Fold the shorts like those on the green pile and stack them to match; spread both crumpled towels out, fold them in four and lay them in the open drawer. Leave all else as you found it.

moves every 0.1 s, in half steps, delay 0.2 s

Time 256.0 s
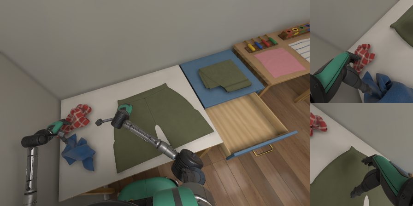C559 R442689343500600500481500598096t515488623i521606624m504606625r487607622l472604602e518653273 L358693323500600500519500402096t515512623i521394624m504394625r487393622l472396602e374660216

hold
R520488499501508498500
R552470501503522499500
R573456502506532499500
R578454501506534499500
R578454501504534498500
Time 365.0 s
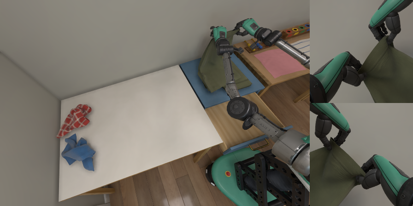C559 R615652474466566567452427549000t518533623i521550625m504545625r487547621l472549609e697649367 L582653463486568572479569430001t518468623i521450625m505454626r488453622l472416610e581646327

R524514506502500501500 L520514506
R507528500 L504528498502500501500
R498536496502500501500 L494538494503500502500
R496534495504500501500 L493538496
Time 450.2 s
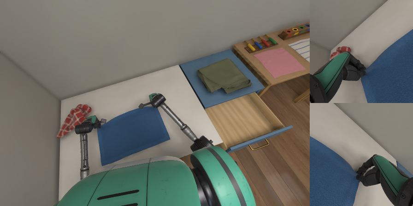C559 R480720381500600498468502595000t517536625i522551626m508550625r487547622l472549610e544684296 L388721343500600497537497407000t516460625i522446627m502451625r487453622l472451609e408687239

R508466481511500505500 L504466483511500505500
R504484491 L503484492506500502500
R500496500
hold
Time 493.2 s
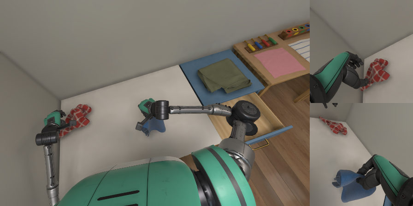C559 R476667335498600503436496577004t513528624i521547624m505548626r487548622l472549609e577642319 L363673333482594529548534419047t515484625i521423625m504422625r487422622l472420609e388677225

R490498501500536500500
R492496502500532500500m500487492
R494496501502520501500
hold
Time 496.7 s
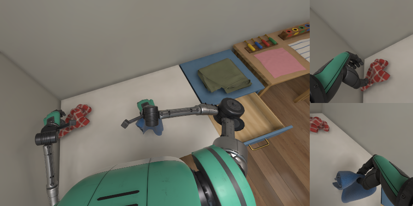C559 R473665335498600505463495593004t512528624i521547624m505548626r487548622l472549609e564645323 L363672333482594529548534419047t515484625i521423625m504422625r487422622l472420609e388676225

R500452500e484490480 L499452497e508460505
R499460502e489488481 L500460500e509462504
R499466502e491492477 L499468502e511464502
R500476500e491498473 L499478502e514466497
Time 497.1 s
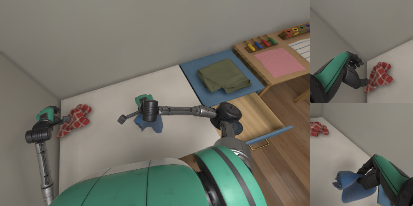C559 R473654335498600505463495593004t512528624i521547624m505548626r487548622l472549609e561644319 L363660333482594530548535419047t515484625i521423625m504422625r487422622l472420609e390667226

Re491510477 L500492500e513484499
hold
hold
hold
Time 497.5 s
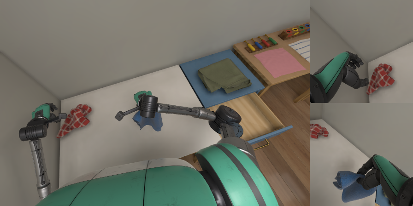C559 R473649335498600505463495593004t512528624i521547624m505548626r487548622l472549609e559643314 L363655333482594530548535419047t515484625i521423625m504422625r487422622l472420609e393661226

hold
hold
B498498500
B494493500
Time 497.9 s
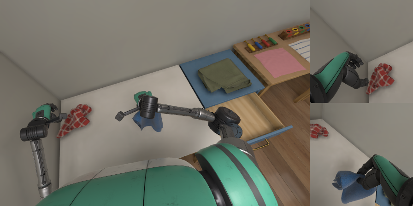C559 R473650335498600504463495593004t512528624i521547624m505548626r487548622l472549609e558644314 L363656333482594529548534419047t515484625i521423625m504422625r487422622l472420609e393661226

B487485500
B480477499
B474471499
B471467499
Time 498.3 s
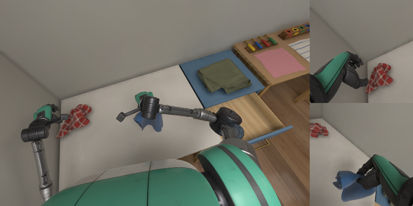C559 R476650334498600504463495593004t512528624i521547624m505548626r487548622l472549609e562644312 L365657332483594529548534419047t515484625i521423625m504422625r487422622l472420609e397661225

B469465500
B469465499
B472468499
B476472499
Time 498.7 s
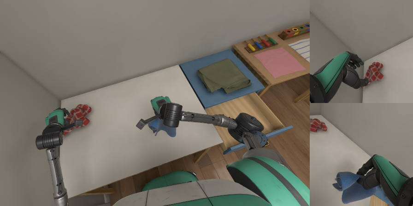C559 R494649327498600505463495593004t512528624i521547624m505548626r487548622l472549609e579644305 L384655325482594530548535419047t515484625i521423625m504422625r487422622l472420609e414661218

L497502501498500499500 B480478500
B486485500
L494502501 B494493500
B499496500
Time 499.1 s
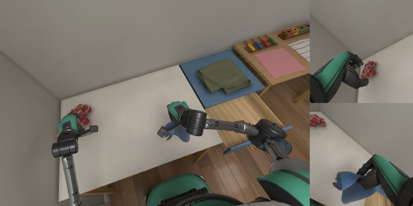C559 R510649320498600505464495593004t512528624i521547624m505548626r487548622l472549609e594644298 L400655319482594529548534419047t515484625i521423625m504422625r487422622l472420609e429661212

B501494500
B500488500
B500482500
B500476500
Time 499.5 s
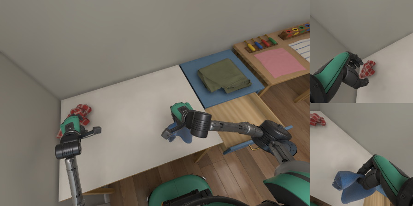C559 R512649320498600505463495593004t512528624i521547624m505548626r487548622l472549609e597644298 L401656318483594529548534419047t515484625i521423625m504422625r487422622l472420609e432661211

B500471500
B499466500
B500462500
B500458500
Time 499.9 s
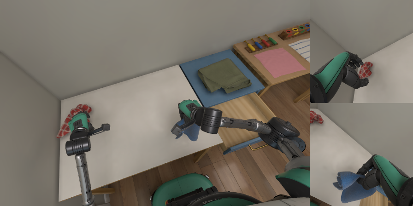C559 R522649323498600505464495593004t512528624i521547624m505548626r487548622l472549609e606644301 L411656321482594529548534419047t515484625i521423625m504422625r487422622l472420609e441661215

B500454500
B500450500
B500447500
B500444500
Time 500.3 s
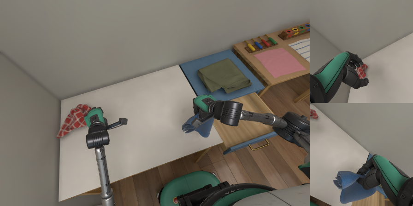C559 R538649329498600505464495593004t512528624i521547624m505548626r487548622l472549609e623644307 L427656327483594529548534419047t515484625i521423625m504422625r487422622l472420609e458661220

B500442500
B500440500
B500438500
B500437500
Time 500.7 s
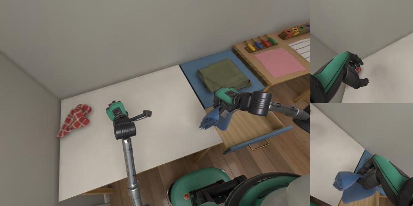C559 R561649336498600505463495593004t512528624i521547624m505548626r487548622l472549609e646644314 L450656335483594529548534419047t515484625i521423625m504422625r487422622l472420609e480661228

B500437500
B500437500
B500437500
B500439500
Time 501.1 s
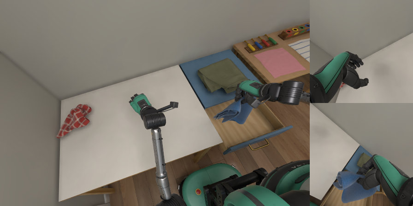C559 R586649345498600505464495593004t512528624i521547624m505548626r487548622l472549609e671644323 L476656343482594529548534419047t515484625i521423625m504422625r487422622l472420609e506661236

B500441500
B500442500
B500444500
B500448500
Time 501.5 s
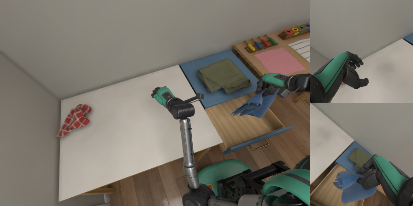C559 R612649353498600505464495593004t512528624i521547624m505548626r487548622l472549609e696644331 L501656352482594529548534419047t515484625i521423625m504422625r487422622l472420609e531661245

B500452499
B500455499
B500459500
B500464501
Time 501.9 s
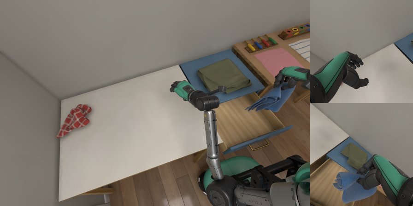C559 R633649361498600505464495593004t512528624i521547624m505548626r487548622l472549609e718644338 L523656359482594529548534419047t515484625i521423625m504422625r487422622l472420609e552661252

B500469500
B500473500
B500478500
B500484500
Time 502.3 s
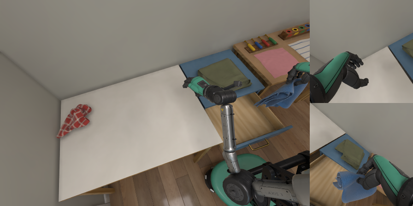C559 R648649366498600505464495593004t512528624i521547624m505548626r487548622l472549609e733644343 L538656364482594529548534419047t515484625i521423625m504422625r487422622l472420609e567661257

B500490500
hold
hold
hold
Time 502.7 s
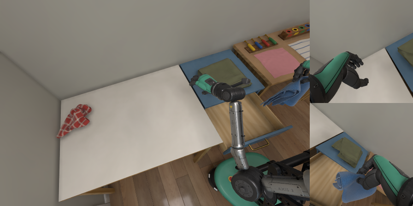C559 R656649368498600505464495593004t512528624i521547624m505548626r487548622l472549609e740644346 L545656367482594529548534419047t515484625i521423625m504422625r487422622l472420609e574661259

hold
hold
hold
hold
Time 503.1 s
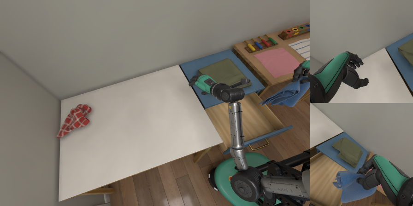C559 R655649368498600505464495593004t512528624i521547624m505548626r487548622l472549609e740644346 L544656366483594529548534419047t515484625i521423625m504422625r487422622l472420609e574661259

hold
hold
hold
hold
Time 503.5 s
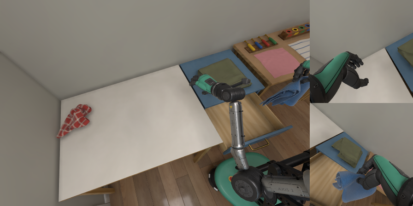C559 R655649368498600505464495593004t512528624i521547624m505548626r487548622l472549609e740644346 L545656366482594529548534419047t515484625i521423625m504422625r487422622l472420609e574661259

hold
hold
hold
hold
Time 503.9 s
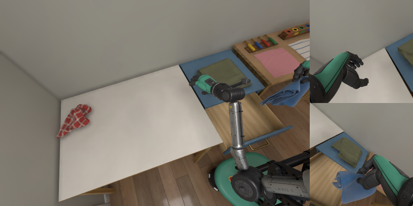C559 R655649368498600505464495593004t512528624i521547624m505548626r487548622l472549609e740644346 L545656366482594529548534419047t515484625i521423625m504422625r487422622l472420609e574661259

hold
hold
hold
hold
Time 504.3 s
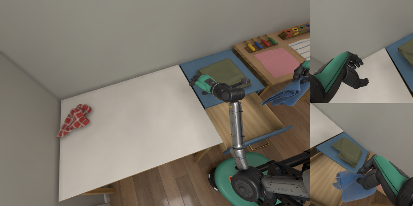C559 R655649368498600505464495593004t512528624i521547624m505548626r487548622l472549609e740644346 L545656366482594529548534419047t515484625i521423625m504422625r487422622l472420609e574661259

hold
hold
hold
hold
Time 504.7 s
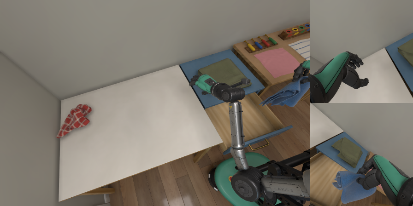C559 R655649368498600505464495593004t512528624i521547624m505548626r487548622l472549609e740644346 L545656366482594529548534419047t515484625i521423625m504422625r487422622l472420609e574661259

hold
hold
hold
hold
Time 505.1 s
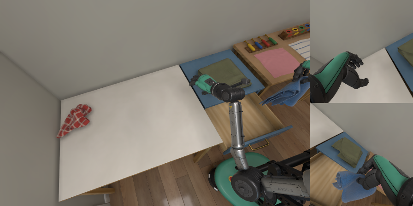C559 R655649368498600505464495593004t512528624i521547624m505548626r487548622l472549609e740644346 L545656366482594529548534419047t515484625i521423625m504422625r487422622l472420609e574661259

hold
hold
hold
hold
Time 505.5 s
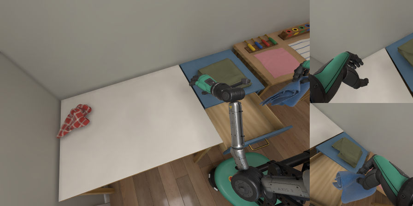C559 R655649368498600505464495593004t512528624i521547624m505548626r487548622l472549609e740644346 L545656366482594529548534419047t515484625i521423625m504422625r487422622l472420609e574661259

hold
hold
R503520495502500501500 L524518497498514499500
R505540489505500503500 L545538494496528499500
R507548486506502502500 L554546490496534499500
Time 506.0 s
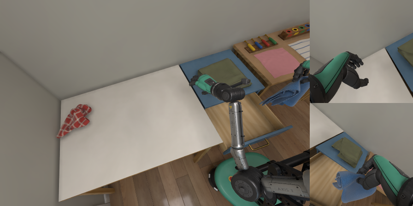C559 R655650368498600505464495593004t512528624i521547624m505548626r487548622l472549609e740644346 L545656366483594529547534418047t515484625i521423625m504422625r487422622l472420609e574661259

R507546486506502502500 L556544491497536498500
R506548487505500503500 L555544493497536498500
R506548487507500504500 L554546495496534499500
R505548489508502503500 L554546495496534499500
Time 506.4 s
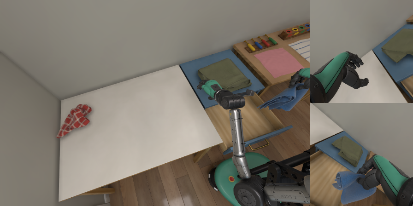C559 R656660365496600509464490593004t512528624i521547625m505548626r487548622l472549609e745647341 L557666364491595529525531408047t515484625i521423625m504422625r487422622l472420609e575662252

R505548489506502502500 L555546493495536497500
R506548487505500503500t508543480 L553546492495536497500
R506548487506500502500 L553546492497534498500
R506548487508502503500e519504482 L554548490496534499500
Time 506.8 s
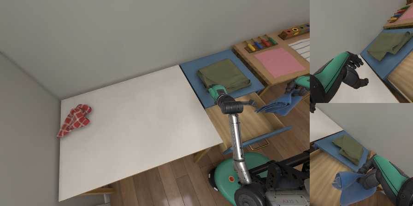C559 R657671363494599514465485593004t512529624i521547625m505549626r487548622l472549609e751650336 L569676363499596527501527404047t515484625i521423625m504422625r487422622l472420609e574661247

R506548487508502503500 L555548489497534501500
R507546486508502503500 L555548489497534501500
R505546484509502504500 L555550489497534501500
R504546486509502504500 L554550490497536501500
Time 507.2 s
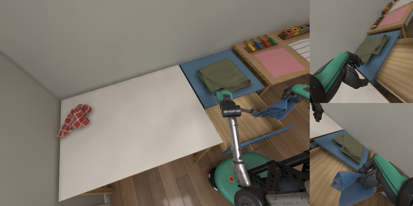C559 R658681361493598520466479592004t512529624i521548625m505549626r487548622l472549609e755651332 L581686360505597524476525406047t515484625i521423625m504422625r487422622l472420609e573660244

R506548487509502504500 L554550487497536501500
R506548487508502503500 L554550487497534501500
R507546486508502503500 L555550489498534499500
R505546484508502505500 L555550489497534501500
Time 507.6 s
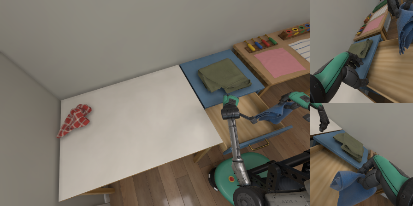C559 R659691358491596526468472591004t512529624i522548625m505549626r487549622l472549609e758654326 L593697358510597520452522415047t515484625i521423625m504422625r487422622l472420609e572660245

R504544486508502505500e504508486 L550546490497532501500
R503528492 L533530493498520499500
hold
hold
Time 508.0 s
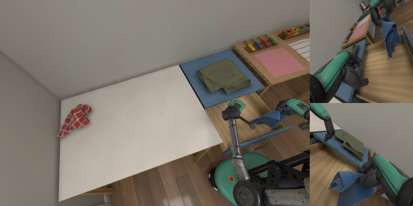C559 R660701356489594532470466589004t512530624i522548625m505549626r487549622l472549609e759656322 L604708355514598515433521428047t515484625i521423625m504422625r487422622l472420609e574661248

hold
hold
hold
R502498501
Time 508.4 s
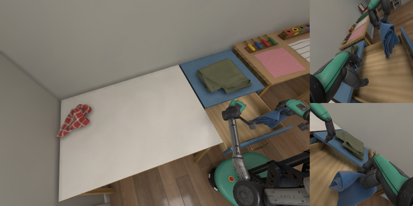C559 R660701356488594532470466589004t512530624i522548625m505549626r487549622l472549609e759656322 L605708355514598515433521429047t515484625i521423625m504422625r487422622l472420609e574662249

hold
hold
hold
hold
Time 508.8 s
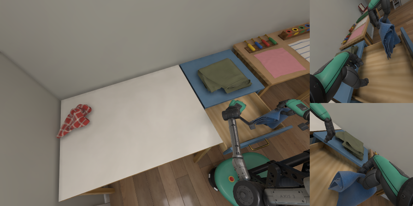C559 R661701356489594532470466589004t512530624i522548625m505549626r487549622l472549609e759656322 L605708355514598515433521429047t515484625i521423625m504422625r487422622l472420609e574662249

hold
hold
hold
hold
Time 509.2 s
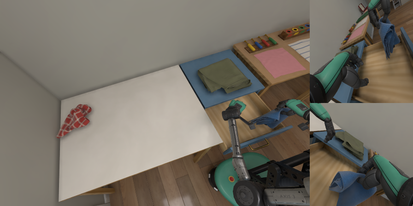C559 R661701356489594532470466589004t512530624i522548625m505549626r487549622l472549609e759656322 L605708355514598515433521429047t515484625i521423625m504422625r487422622l472420609e574662249

hold
hold
hold
hold
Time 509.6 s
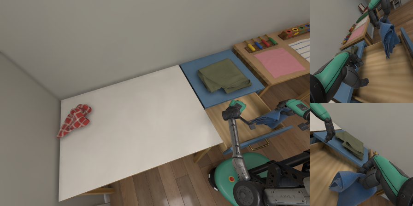C559 R661701356488594532470466589004t512530624i522548625m505549626r487549622l472549609e759656322 L605708355514598515433521429047t515484625i521423625m504422625r487422622l472420609e574662249

hold
hold
hold
hold
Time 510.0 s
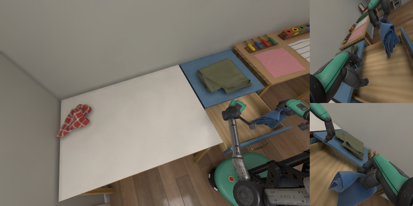C559 R661701356488594532470466589004t512530624i522548625m505549626r487549622l472549609e759656322 L605708355514598515433521429047t515484625i521423625m504422625r487422622l472420609e574662249

hold
hold
R505502489493500496500
R507504478487500494500
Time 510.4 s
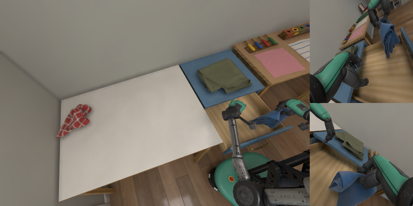C559 R661701356488594532470466589004t512530624i522548625m505549626r487549622l472549609e759656322 L605708355514598515433521429047t515484625i521423625m504422625r487422622l472420609e574662249

R509506472483500493500
R510508473483500493500
R510508473483500493500
R507508478483502493500
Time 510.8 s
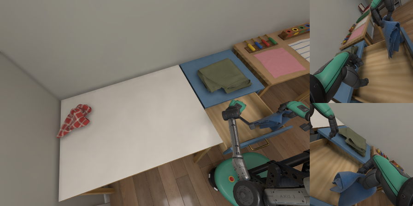C559 R662702351492597523469476592004t512529624i522548625m505549626r487549622l472549609e760656322 L605708355514598515433521429047t515484625i521423625m504422625r487422622l472420609e574662249

R500514500488502497500
R492522523496500499500
R489520536
R487512534504500501500
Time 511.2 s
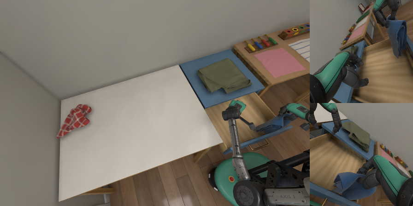C559 R663705349495599513469486594004t512529624i521548625m505549626r487549622l472549609e759656321 L605708355514598515433521429047t515484625i521423625m504422625r487422622l472420609e574662249

R488508533506500502500
R489510531506500502500
R490518529506500502500e492498509
R491522525508500503500
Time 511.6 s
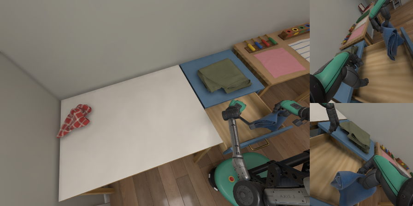C559 R660708356495599516469483593004t512529624i521548625m505549626r487549622l472549609e757657323 L605708355514598515433521429047t515484625i521423625m504422625r487422622l472420609e574662249

R495516516
hold
hold
hold
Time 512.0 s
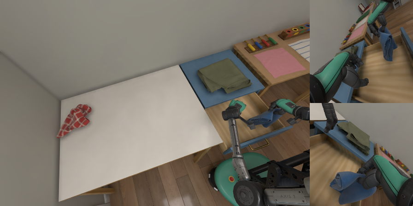C559 R659712361494598520469479593004t512529624i521548625m505549626r487549622l472549609e755657324 L605708355514598515433521429047t515484625i521423625m504422625r487422622l472420609e574661249

hold
hold
hold
hold
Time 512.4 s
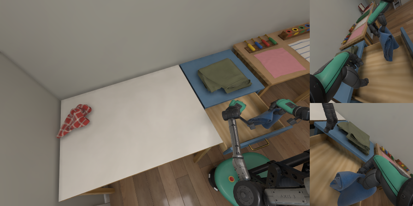C559 R659712361493598520469479593004t512529624i521548625m505549626r487549622l472549609e755657324 L605708355514598515433521429047t515484625i521423625m504422625r487422622l472420609e574661249

hold
hold
hold
hold
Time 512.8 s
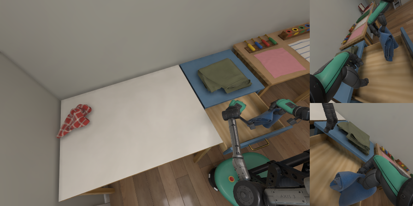C559 R659712361493598520469479593004t512529624i521548625m505549626r487549622l472549609e755657324 L605708355514598515433521429047t515484625i521423625m504422625r487422622l472420609e574661249

hold
hold
hold
hold
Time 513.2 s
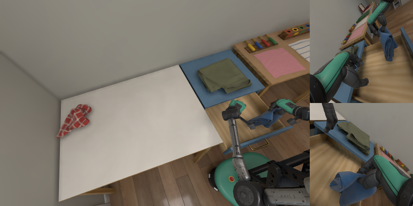C559 R659712361493598520469479593004t512529624i521548625m505549626r487549622l472549609e755657324 L605708355514598515433521429047t515484625i521423625m504422625r487422622l472420609e574661249

hold
hold
hold
hold
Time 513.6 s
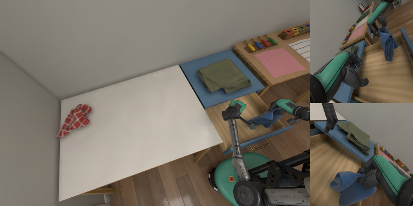C559 R659712361493598520469479593004t512529624i521548625m505549626r487549622l472549609e755657324 L605708355514598515433521429047t515484625i521423625m504422625r487422622l472420609e574661249

hold
hold
hold
R503516492
R503534488
